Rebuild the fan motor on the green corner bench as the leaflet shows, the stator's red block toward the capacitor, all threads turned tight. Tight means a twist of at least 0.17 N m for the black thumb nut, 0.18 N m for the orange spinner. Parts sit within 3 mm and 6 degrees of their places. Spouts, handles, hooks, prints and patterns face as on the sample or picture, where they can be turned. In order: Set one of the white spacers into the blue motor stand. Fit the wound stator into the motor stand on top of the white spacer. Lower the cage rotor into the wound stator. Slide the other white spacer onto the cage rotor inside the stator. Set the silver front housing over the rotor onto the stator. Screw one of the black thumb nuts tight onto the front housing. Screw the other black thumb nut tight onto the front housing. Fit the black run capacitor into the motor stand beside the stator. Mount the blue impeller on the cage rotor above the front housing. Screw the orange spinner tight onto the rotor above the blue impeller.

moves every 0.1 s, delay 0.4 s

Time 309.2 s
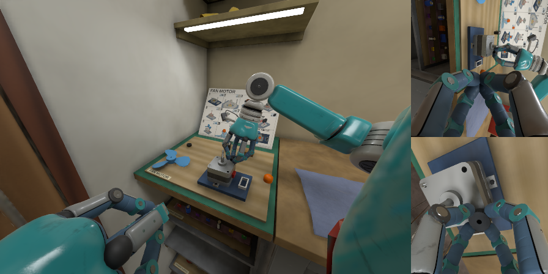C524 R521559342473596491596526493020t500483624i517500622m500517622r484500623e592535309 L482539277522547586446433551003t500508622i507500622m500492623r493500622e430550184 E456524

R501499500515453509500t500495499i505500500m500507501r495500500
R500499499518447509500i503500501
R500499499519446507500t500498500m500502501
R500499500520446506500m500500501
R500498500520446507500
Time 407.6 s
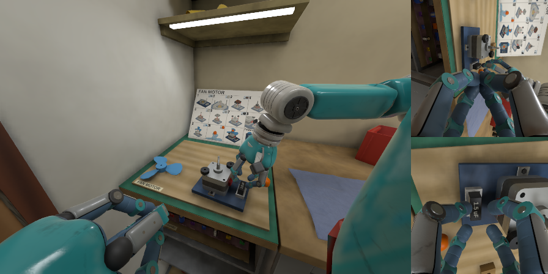C524 R524563323478597511468482593028t500479623i522500623m500521623r479500624e609509318 L482539277522547586446433551003t500508622i507500622m500492623r493500622e430550184 E456524

R503493498t500491500i509500500m500510500r491500500
R506487497
R503481498
R497476501500499500500e496497505
R484470508500496498500e480503516
R471467514501492497500
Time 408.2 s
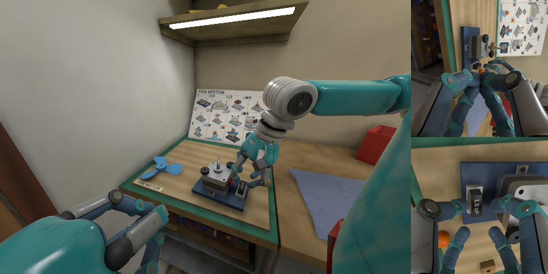C524 R525561322477597511467482593038t500474623i525500623m500525623r474500623e610507318 L482539277522547586446433551003t500508622i507500622m500492623r493500622e430550184 E456524

R461470520501489495500
R457478522500488494500
R454488523500488495500
R453498523500487495500
R453508523500487495500
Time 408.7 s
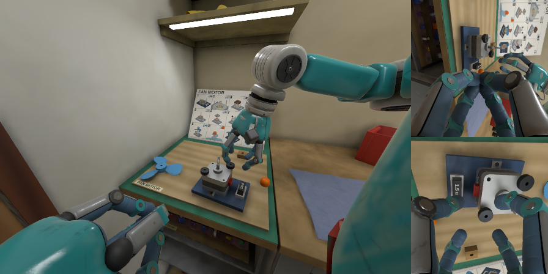C524 R518547326479597510459482589050t500469623i531500623m500532623r468500623e603505325 L482540277522547586446433551003t500508622i507500622m500492623r493500622e430550183 E456524

R454515523500487495500
R456520522500487495500
R457523521499487496500
R457524521499487496500
R458525521499486496500
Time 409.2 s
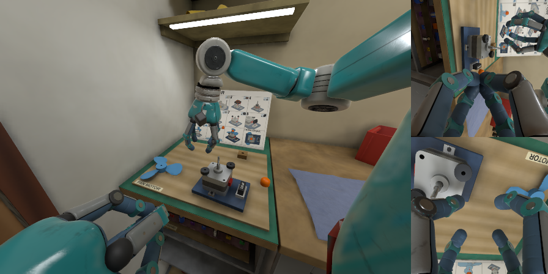C524 R493545338488599506437488577050t500469623i531500623m500532623r468500623e573508338 L482540277522547586446433551003t500508622i507500622m500492623r493500622e430550183 E456524

R459525521499486496500
R462524519499488496500
R471519515499491497500
R481514510500494498500
R492507505500497499500
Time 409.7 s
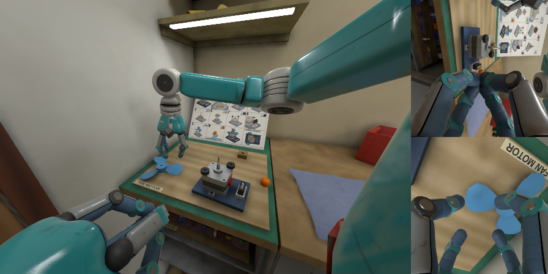C524 R469559350496600502419496559050t500469623i531500623m500532623r468500623e547510338 L482540277522547586446433551003t500508622i507500622m500492623r493500622e430550183 E456524

hold
R501499500
hold
R500500500
R498506497
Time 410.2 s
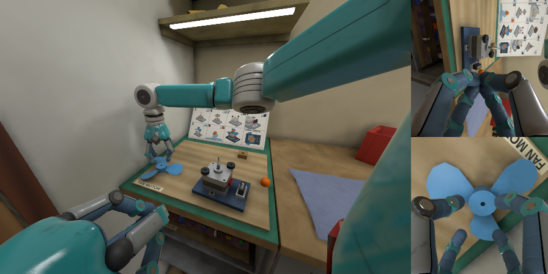C524 R458567355500600500412500548050t500469623i531500623m500532623r468500623e527508333 L482540277522547586446433551003t500508622i507500622m500492623r493500622e430550183 E456524

R497512495500501501500
R498516496
R500514498
R501508499
R501502499
hold
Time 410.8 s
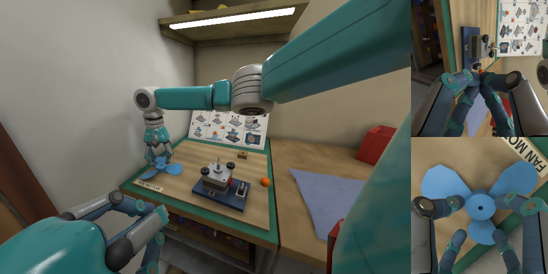C524 R457570355500600500413500549050t500469623i531500623m500532623r468500623e527509332 L482540277522547586446433551003t500508622i507500622m500492623r493500622e430550183 E456524

hold
hold
Rt500505500i496500500m500496500r504500500
hold
Rt500505500i496500500r504500500
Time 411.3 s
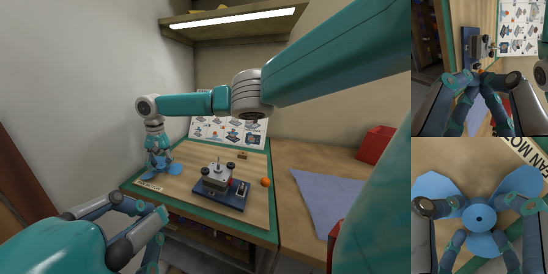C524 R457574354499600500413499549050t500469623i531500623m500532623r468500623e526511331 L482540277522547586446433551003t500508622i507500622m500492623r493500622e430550183 E456524

Rt500505500i496500500m500496500r504500500
Rt500505500i496500500m500496500r504500500
Rt500505500i496500500r504500500
Rt500500499i496500500m500501500r504500500
Rt500502499i498500499m500498499r502500499
